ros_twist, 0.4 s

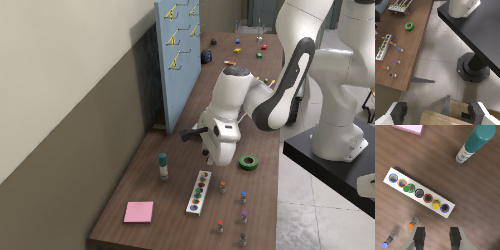R 573 -421 105, 30 -8 -95, -27 -96 0, 32. L 438 46 251, -20 -59 -78, -82 54 -19, 80. Camera 1034 272 782, -41 -72 -56, -85 52 -5

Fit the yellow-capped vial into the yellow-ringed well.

right_twist: {linear: {x: -0.088, y: 0.012, z: 0.094}, angular: {x: 0.00, y: 0.00, z: 0.00}}
right_gripper: {position: 0.032}
left_twist: {linear: {x: 0.000, y: 0.000, z: 0.000}, angular: {x: 0.00, y: 0.00, z: 0.00}}
left_gripper: {position: 0.080}
